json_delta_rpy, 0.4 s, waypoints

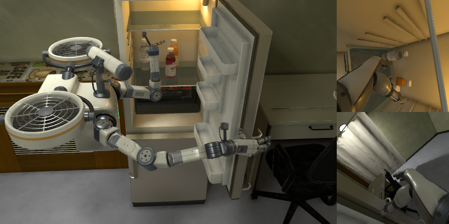R 701 -298 1192, 53 83 -17, 85 -53 0, 96, tips 15 -12 123, 21 106 124, 4 106 125, -13 107 122, -28 104 102. L 309 535 1245, 51 86 -7, 72 -38 58, 96, tips 15 12 123, 21 -106 124, 4 -106 125, -13 -107 122, -28 -104 102. Camera 294 -1293 2011, 4 82 -57, 100 -5 0

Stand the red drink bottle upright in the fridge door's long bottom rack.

{"right": {"position": {"x": 0.0, "y": 0.1, "z": 0.1}, "thumb": {"thumb_x": 0.0, "thumb_y": 0.1, "thumb_z": 0.0}, "index": {"index_x": 0.0, "index_y": -0.1, "index_z": 0.0}, "ring": {"ring_x": 0.0, "ring_y": -0.1, "ring_z": 0.0}}, "left": {"position": {"x": 1.0, "y": 8.8, "z": 8.6}, "rotation": {"roll": 3.1, "pitch": 26.7, "yaw": -13.1}}}
